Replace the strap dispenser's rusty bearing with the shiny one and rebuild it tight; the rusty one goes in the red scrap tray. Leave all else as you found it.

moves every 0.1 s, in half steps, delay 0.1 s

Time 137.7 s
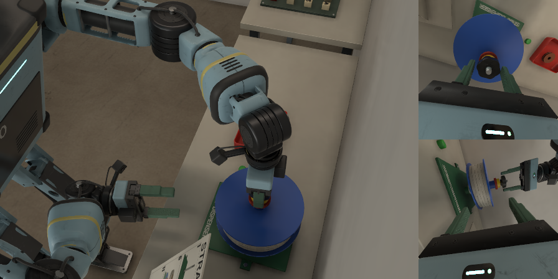C554 R465727371600499492499400502088e416689309 L510710368501600499509501600057e467657433

L500502500500388500500
L500500500498388500500e500498502
L500500500500390500500
L500500500500390500500
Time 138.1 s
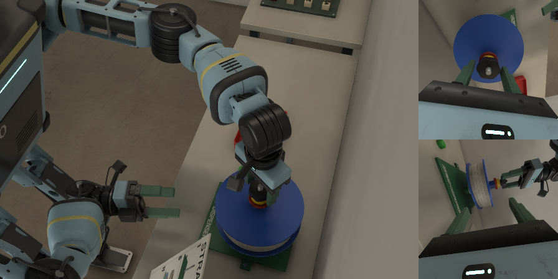C554 R465727371600499492499400502088e416689309 L510711368501600499432501573057e467658433

L498502500500388500500
L500500500500388500500e500500502
L500500500498390500500
L500500500498390500500
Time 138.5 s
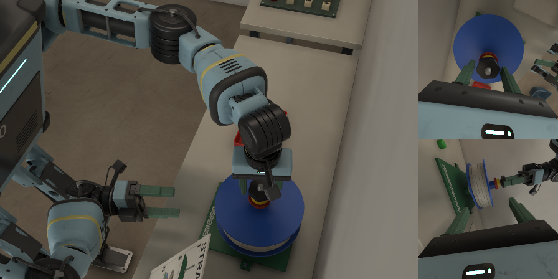C554 R465727371600499492499400502088e416689309 L510711368501600500401501489057e467658433

L500500500498390502500
L500500500500390502500e498500496
L500500500500388500500
L500498500500388500500
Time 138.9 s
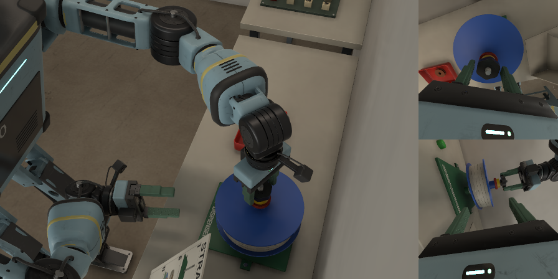C554 R465727371600499492499400502088e416689309 L510711368501600500434500425057e467659433

L500502500500390500500
L500500500500390500500e500500500
L500500500498390500500
L500498500498388500500
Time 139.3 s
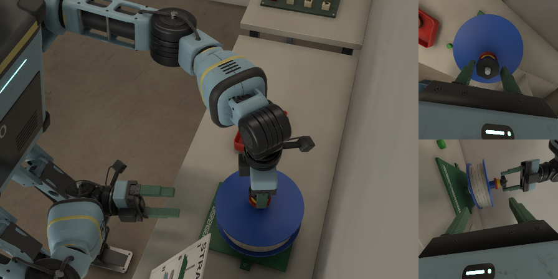C554 R465727371600499492499400502088e416689309 L510711368501600500511500401057e467660433

L500500500500388500500
L500502500500388500500e498502498
L500502500500390500500
L500498500498390500500
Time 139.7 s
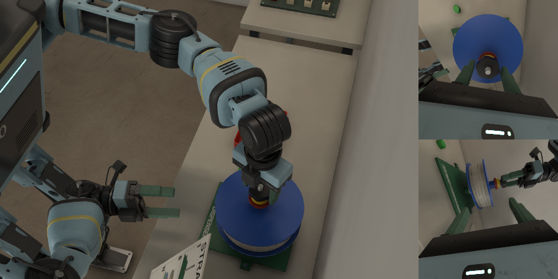C554 R465727371600499492499400502088e416689309 L510711368501600500586499450057e467661432

L500500500498396500500
L502500502500410500500e500500502
L500500500500436500460
L500500500500470500460
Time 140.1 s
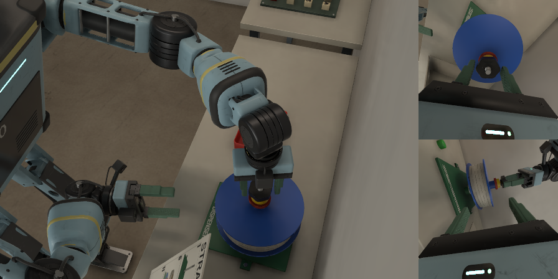C554 R465727371600499492499400502088e416689309 L510711368501600500600499509057e467662432

L500500500500494500460
L500500500500500500490
L500500500500500500490
L500500500500500500490
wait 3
L500500500500532500500
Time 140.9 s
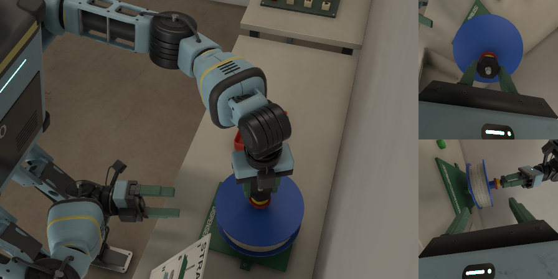C554 R465727371600499492499400502088e416689309 L510711368501600500599499516046e467662432

L500500500500568500500
L500500500500590500500
L500500500500604500500
L500500500500610500500e502490500
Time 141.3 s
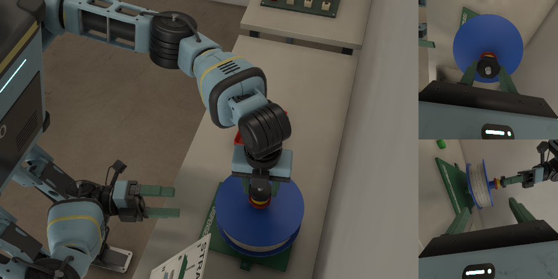C554 R465727371600499492499400502088e416689309 L510711368501600499597499474046e467662433

L500500500502612500500
L502500500502612500500
L502500500500612500500
L502500500500612500500
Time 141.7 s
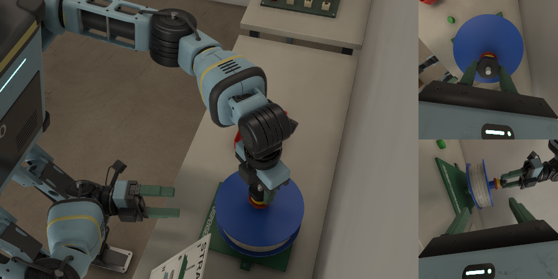C554 R465727371600499492499400502088e416689309 L510711368501600499537499407046e467660433

L502500498502610498500e502490500
L502500498500612498500
L502500498500612500500
L502500498502612500500
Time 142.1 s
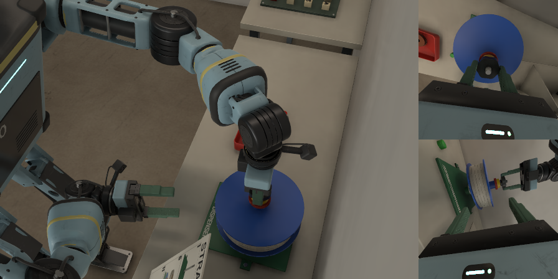C554 R465727371600499492499400502088e416689309 L510711368501600499466499406046e467659433

L502500498500612498500e500492500
L502500498500610498500
L502500498500612498500
L502500498500610498500
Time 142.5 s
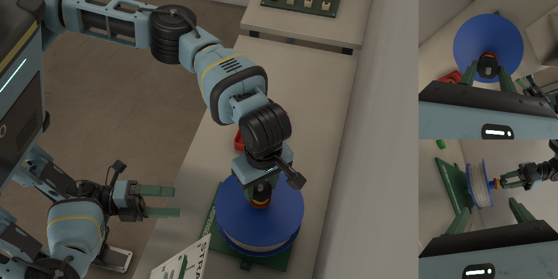C554 R465727371600499492499400502088e416689309 L510711369500600499407500463046e467658433

L500500498500612498500
L500500498500612498500e502492500
L500500498500612498500
L500500498500612498500
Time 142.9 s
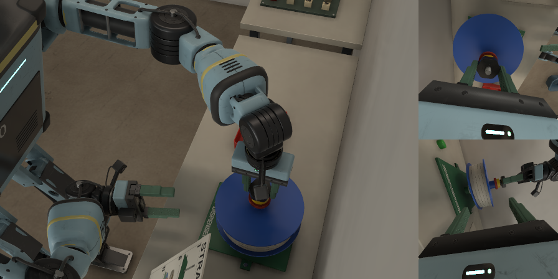C554 R465727371600499492499400502088e416689309 L510711369500600500410500544046e467658433

L500500498500612498500
L500500498500610500500
L500500498500612500500e502494502
L500500498500614500500
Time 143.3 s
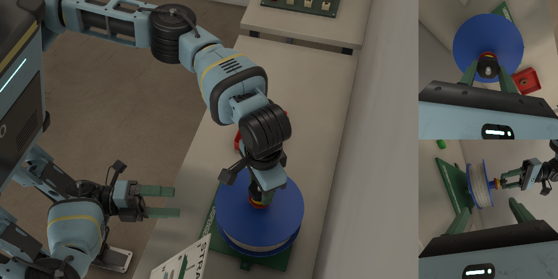C554 R465727371600499492499400502088e416689309 L510711368501600500471500596046e467658433

L500500498500610500500
L500500498500598500500
L500500498500580500500
L500500498500546500500
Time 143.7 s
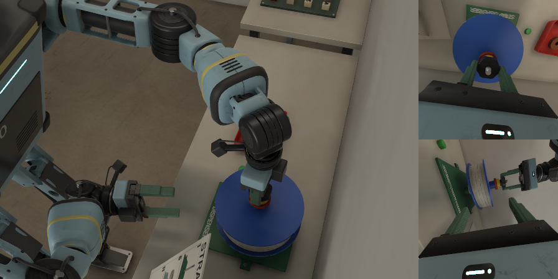C554 R465727371600499492499400502088e416689309 L510711368501600500554500584046e467657433

hold
hold
hold
L500500500500500500511
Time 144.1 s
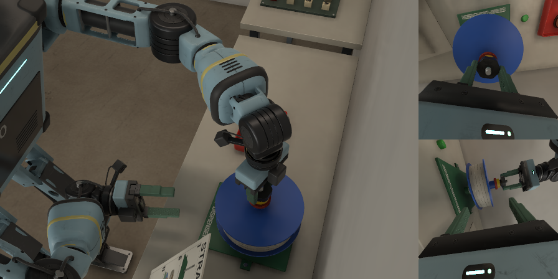C554 R465727371600499492499400502088e416689309 L510711368501600500565500576046e467657433

hold
hold
L500500500
L500500500500482500500e500492500
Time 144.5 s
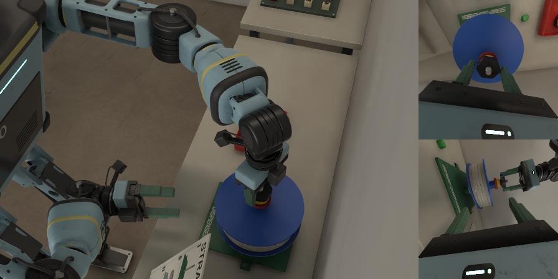C554 R465727371600499492499400502088e416689308 L510711368501600500565500576057e467657433

L500500500500452500500
L500500500500422500500
L500502500500402500500
L500500500500392500500
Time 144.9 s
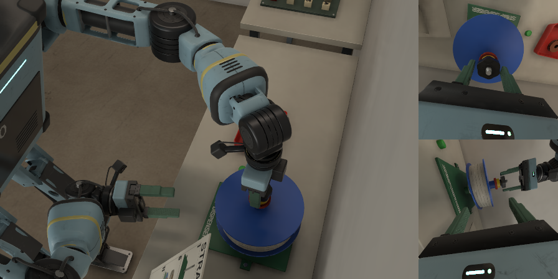C554 R465727371600499492499400502088e416689309 L510711368501600500528500596057e467657433

L500500500500390500500e498498502
L500500500500388500500
L500498500500388500500
L500502500500388500500
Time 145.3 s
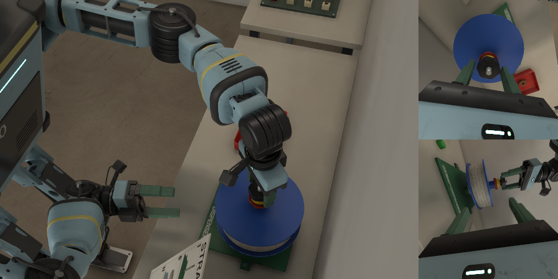C554 R465727371600499492499400502088e416689309 L510711368501600500449501586057e467657433

L500500500498388500500e502500502
L500500500498388500500
L500500502500388500500
L500500500500388500500
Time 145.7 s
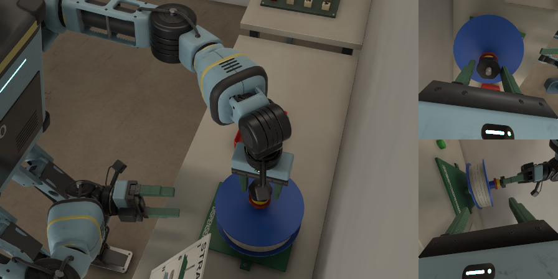C554 R465727371600499492499400502088e416689309 L510711368501600499402501520057e467658433

L500500500500388500500
L500500500500390500500e500498500
L500500500498388500500
L500498500498388500500
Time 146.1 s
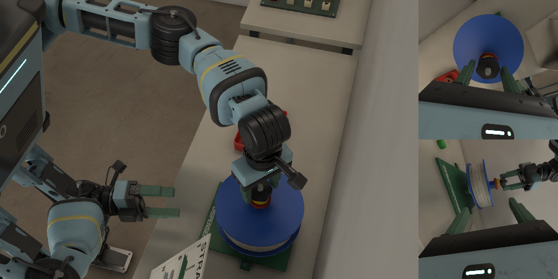C554 R465727371600499492499400502088e416689309 L510711368501600500419501441057e467659433

L500500500500388502500
L500502500500388502500e498500496
L500500500500388500500
L500500500500388500500
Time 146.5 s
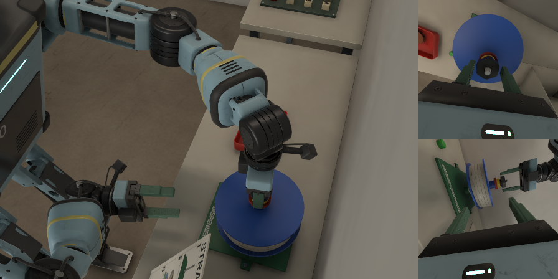C554 R465727371600499492499400502088e416689309 L510711368501600500501500400057e467659433

L500500500498388500500
L500500500498390500500
L500500500500388500500e500500502
L500500500500388500500
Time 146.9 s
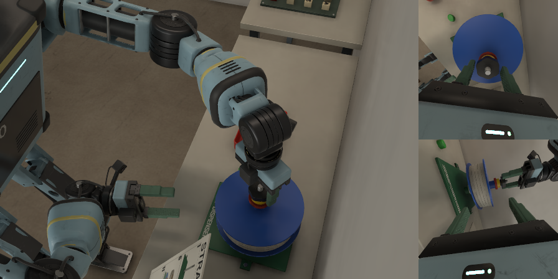C554 R465727371600499492499400502088e416689309 L510711368501600499567499426057e467661433

L500498500500388500500
L500502500500398500500
L500502500500410500500
L500500500500436500460
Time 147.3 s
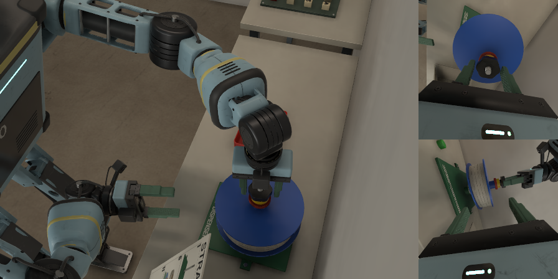C554 R465727371600499492499400502088e416689309 L510711368501600500600499496057e467662432

L500500500500472500460e500496502
L500500500500492500460
L500500500500500500490
L500500500500500500490
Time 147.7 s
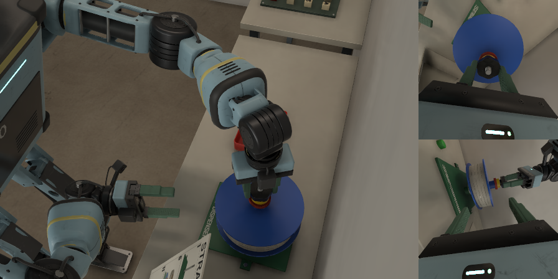C554 R465727371600499492499400502088e416689309 L510711368501600500599499517047e467662432

L500500500500500500490
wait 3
L500500500500532500500
L500500500500566500500
L500500500500590500500
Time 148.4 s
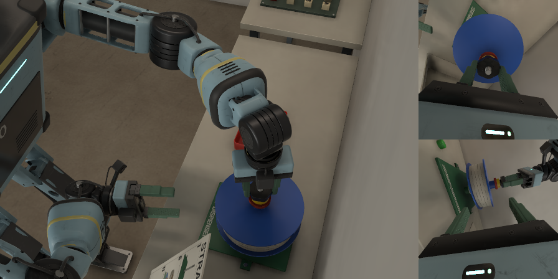C554 R465727371600499492499400502088e416689309 L510711368501600500600499500047e467662432

L500500500500604500500
L500500500500612500500e502490504
L502500500500610498500
L502500500500610498500
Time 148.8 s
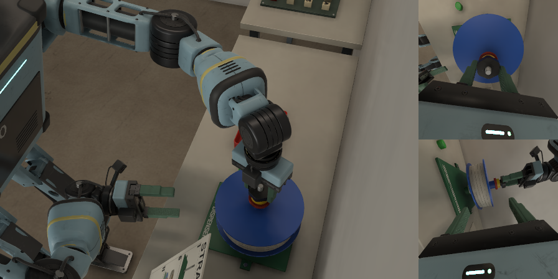C554 R465727371600499492499400502088e416689309 L510711368501600499572499430047e467661433

L502500500500612500500
L502500500500612498500e500492500
L502500498500610498500
L502500498500610500500
